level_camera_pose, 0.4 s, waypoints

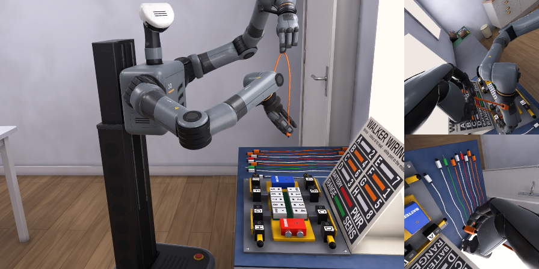R 291 408 1305, 61 72 -32, 12 32 94, 31, tips 16 23 123, 26 70 124, 6 71 124, -15 71 121. L 275 136 1323, 0 100 -1, 6 1 100, 0, tips 17 -39 108, 24 -50 109, 6 -45 64, -14 -42 56. Base. Camera 623, -1 30 95, 100 5 0
R573602576561572468512532594031t500500500i500500500m500500500r500500500 L569534581500600499506501600000t500500500i500500500m500500500r500500500 B500500500

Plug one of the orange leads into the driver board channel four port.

R573602577561574470509531595023t501504500i500496500m500496500r501492500 Lt502489493i499510492
